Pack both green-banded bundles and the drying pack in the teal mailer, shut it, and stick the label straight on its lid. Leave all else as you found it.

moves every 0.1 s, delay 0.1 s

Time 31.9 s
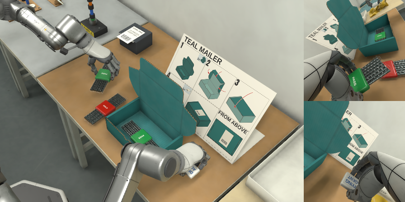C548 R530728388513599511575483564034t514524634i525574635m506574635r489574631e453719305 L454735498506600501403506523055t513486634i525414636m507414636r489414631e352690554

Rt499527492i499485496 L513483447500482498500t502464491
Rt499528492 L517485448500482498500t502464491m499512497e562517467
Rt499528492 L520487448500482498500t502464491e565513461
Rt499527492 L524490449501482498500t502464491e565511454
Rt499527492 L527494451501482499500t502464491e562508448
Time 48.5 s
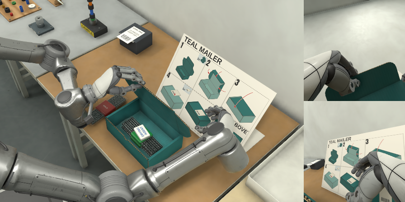C548 R546726432449563559562480576051t513517634i524584635m507584636r489584631e475716359 L491696445590533528473594477000t518455632i525441635m507444635r489446631e405716505

L502528503507500492500t503464480m499514492
L507527507t503465480m499515492
L509521509t503463479i495523488
L506513508t504461477i496519490
Lt504459476i496516492m504516491
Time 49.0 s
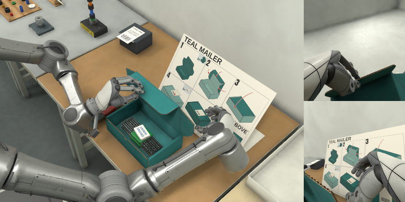C548 R546726432449563559562480576051t513517634i524584635m507584636r489584631e475716359 L493706446593520530483598487000t517459634i525447633m501443635r488443632e403718506

Lt504458476m504517491
Lt504459477
Lt503459477r500511495
Lt503459477
L501504502t502468485i495513494m501513494r500509496
Lt500488496i498504498m501504498r501503499
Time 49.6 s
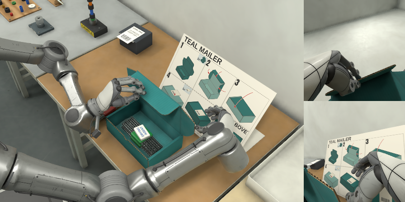C548 R546726432449563559562480576051t513517634i524584635m507584636r489584631e475716359 L493706447593520531483598487000t517459634i527446634m505442636r488442632e403718506

L500504501t500501500i499500500m499500500r501500500
Li500499500m498499500
Lm499499500r499500500
L499501501t500500499i500499499r499500500
L498500500t500502499i500498499m500498499r500498499
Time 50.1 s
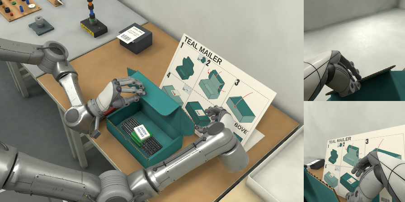C548 R546726432449563558562480576051t513517634i524584635m507584636r489584631e475716359 L493707447593521530483597486003t517461634i528444634m504440636r489440633e403719506

L491497494t499506500i500492500m500494499r501494499
L482493488498500501500t499508501i499487501m501489499r501487499e501502495
L474488487496502501500t498509501i497483501m501486499r500490499e499502499
L469482491494505502500t498509500i497483500m501488499r500488499e495502506
L466471502491508503500t498510500i496483499m501491500r500491500e490499517
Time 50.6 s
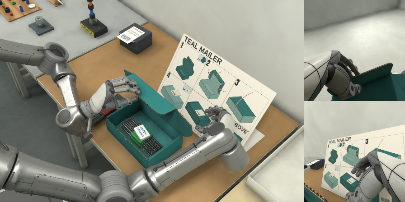C548 R546726432449563559562480576051t513517634i524584635m507584636r489584631e475716358 L485704442593524527481596482029t515471634i526426635m505425635r489426632e402720506

L466462513489509504500t498511500i499491500m501493501r500490500e487493526
L472459526488510505500t499509500m501494501r500492500e483487536
L480462537488510505500r500496500e476482544
L490470546487510505500i501501501e466479551
L498478552487511506500e456476554
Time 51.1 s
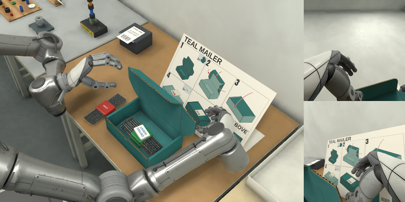C548 R546726432449563558562480576051t513517634i524584635m507584636r489584631e475716359 L471685452593536504467589467053t513484634i524414635m507415636r489414631e390712526

L506490555486511506500e449477551
R497499499 L513500555486510507500e447479544
R492499490500498500500 L520511551486510508500e453484531
R486500480499496499500 L525520547486509508500e462491521
R482501479499494499500 L528529541486509508500e473499511
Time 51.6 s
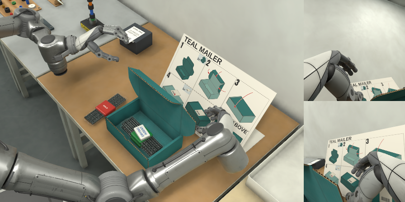C548 R544726430448563557560480577051t513517634i524584635m507584636r489584631e474718355 L478685479585546475448572455053t513484634i525415636m507415636r489414631e366702546

R480502483499493500500 L529534534486508509500
R477502489498491500500 L528539527486508510500
R475502492498489499500 L526542520486508510500
R474499496498489499500t499497501 L522544513486507510500
R474495500498489500500t499495501 L517543507486507510500e508513491
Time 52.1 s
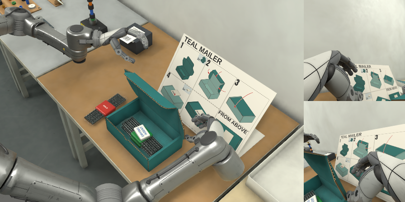C548 R533727422441566547548481586047t514521633i524584635m507584636r489584631e471721350 L492705493570550449429549449053t513484634i525415636m507415636r489414631e362707546

R475490505498490500500t499495501 L511542502486507510500e508510492
R478485508498491500500 L506539499486507509500e506508494
R481481509499492500500t499497500 L501531497488506508500e505506495
R484478508499493500500 L496522495492504506500e503503497
R487478506500495500500t500501500 L489511491496504504500e499499501
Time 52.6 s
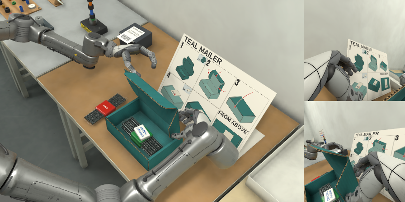C548 R522722424436568535534484593054t513514635i524585636m507584636r489584631e471721351 L496723492556545430417525450053t513484634i525415636m507415636r489414631e364710543

R489480505500497500500t500505500i501498500m500498500r500498500 L483504487499505502500e497497503
R493488503t501512498i500495499m500497499r500495500 L482501484501505501500
Rt501519497i500491499m500495499 L482500482501507501500
R498498500t501516498 L484502481501509502500
Rt500506500i500494500 L488501478502510502500
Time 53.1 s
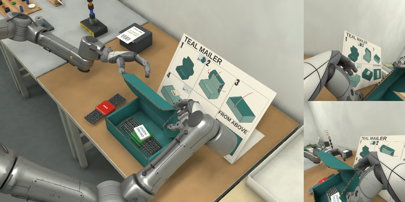C548 R518715426434568532529484594041t514524633i524582635m507580635r489580631e473719352 L487727484546546424411520459051t513482634i525415636m507415636r489414631e361707546

Rt499501500m500498500r500496500 L492500476502510502500
Rt498501500i500496500m500497500r500494500 L495497474501510501500t499504500
Rt499498500i500502500m500501500r500498500 L499492476501510502500t499505500
R499499500t499496501m500503501r500505500 L502487477501509502500t499506500
Rt499492500i501506500m500506500r500509500 L504481481501508501500
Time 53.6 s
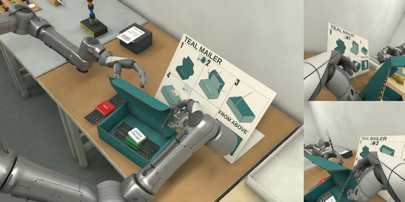C548 R518715426434568532529484594038t514524634i524579635m507578635r489576631e473718352 L484725471530549418405518476052t513482634i525415636m507415636r489414631e369697547

Rt499492500i501505500m500505500r500507500 L504479484501507501500
Rt499493500i500503500r500504500 L504478487501505501500
R497500499501500499500 L502480489502503500500
R491503495505500494500 L494490488505502495500
R485506490509500489500 L487501487509500489500
